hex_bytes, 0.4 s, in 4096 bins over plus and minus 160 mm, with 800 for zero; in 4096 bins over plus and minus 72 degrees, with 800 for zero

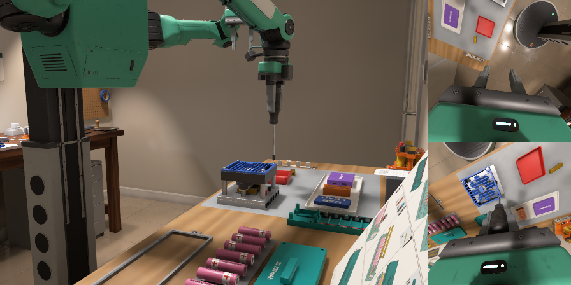R 165 59 1005, -1 100 1, 59 0 81, 29. L 96 -132 1275, -1 100 -1, -98 0 17, 45. Base. Camera 309, 0 15 99, 100 1 0

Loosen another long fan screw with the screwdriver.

7F580D80B8087FFD67FFF80080080080080080096A800800800
